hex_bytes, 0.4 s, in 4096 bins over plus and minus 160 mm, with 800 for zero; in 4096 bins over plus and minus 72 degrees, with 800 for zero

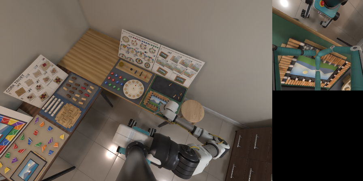R 203 1187 254, -22 97 12, -85 -25 46, 3, tips 0 -11 167, 6 4 167, -5 4 168. Camera 1179, 0 93 36, 100 0 0

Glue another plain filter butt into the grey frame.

800801800800800800EC080079D81E88E852825768853826
